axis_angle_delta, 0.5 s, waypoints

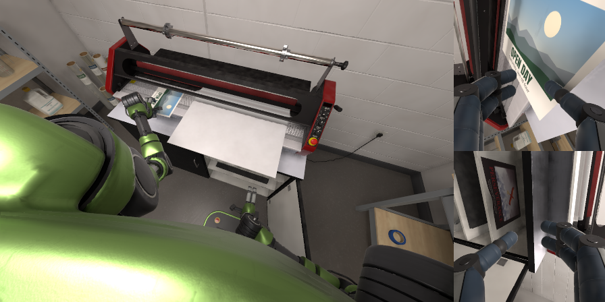R 301 -30 962, 90 9 -42, 42 5 91, 30, tips 0 -24 145, 12 23 147, -12 23 147. L 586 681 1045, 76 38 -53, -47 -24 -85, 36, tips 0 28 146, 12 -25 147, -12 -25 147. Camera 94 24 1738, 44 16 -88, 34 -94 0

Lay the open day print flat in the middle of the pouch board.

right position: 0.0 0.0 0.0; thumb: 0.0 0.0 0.0; index: 0.0 0.0 0.0; middle: 0.0 -0.1 0.0
left position: -4.1 -0.2 -4.5; rotation: 0.45 -0.89 -0.04 15.6; gripper: 3.4; thumb: 0.0 -0.2 0.0; index: 0.0 0.0 0.0; middle: 0.0 0.0 0.0
